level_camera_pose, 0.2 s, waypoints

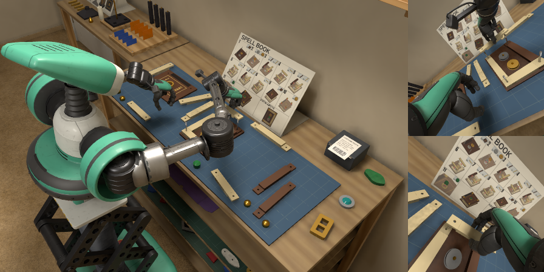R 101 979 1179, 0 100 1, 76 0 65, 24, tips 14 27 124, 24 66 125, 6 66 125, -10 41 61, -21 40 55. L -161 945 1157, 0 100 0, -77 0 -64, 36, tips 15 -21 124, 23 -72 125, 6 -73 125, -10 -41 66, -22 -39 59. Base. Camera 1081, 0 70 72, 100 0 0
R525745545500600501576500565024t500500500i500500500m500500500r500500500l500500500 L460736539500600500423500436036t500500500i500500500m500500500r500500500l500500500 B500500500

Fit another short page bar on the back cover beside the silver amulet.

R525745545500600500576500565009t500503499i499499499m500498499 L460736539500600500423500436037
